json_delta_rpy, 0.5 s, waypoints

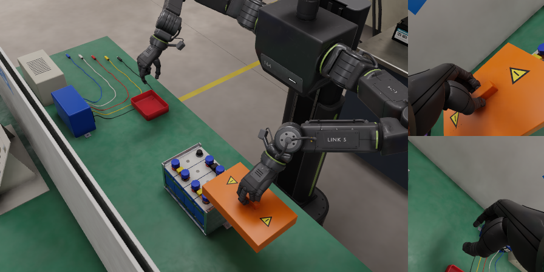R 465 -286 268, 0 0 -100, 100 1 0, 21, tips 13 16 105, 13 62 105, 5 36 62, -8 34 56, -18 33 50. L 506 279 235, 0 -1 -100, -100 -1 0, 9, tips 13 -30 104, 20 -52 105, 6 -52 105, -8 -35 47, -18 -35 42. Base. Camera 959 684 1055, -42 -57 -71, -80 60 0

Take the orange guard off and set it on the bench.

{"right": {"position": {"x": -0.1, "y": 0.3, "z": 0.2}, "thumb": {"thumb_x": -0.1, "thumb_y": 0.2, "thumb_z": 0.0}, "index": {"index_x": 0.6, "index_y": 0.1, "index_z": 0.3}, "middle": {"middle_x": -0.1, "middle_y": 0.1, "middle_z": -0.6}, "ring": {"ring_x": -0.1, "ring_y": 0.1, "ring_z": 0.3}, "little": {"little_x": 0.2, "little_y": 0.0, "little_z": 0.1}}, "left": {"position": {"x": -1.5, "y": 79.9, "z": -86.9}, "rotation": {"roll": 0.7, "pitch": 0.2, "yaw": 0.5}, "grip": 0.00, "thumb": {"thumb_x": 7.6, "thumb_y": -44.4, "thumb_z": -34.6}, "index": {"index_x": -4.8, "index_y": 24.8, "index_z": -13.0}, "middle": {"middle_x": -2.6, "middle_y": 25.9, "middle_z": -16.1}, "ring": {"ring_x": -0.1, "ring_y": 0.8, "ring_z": 0.7}, "little": {"little_x": 0.2, "little_y": 0.0, "little_z": -0.1}}, "base": {"forward": -0.1, "left": 0.2, "turn_left": 0.0}}
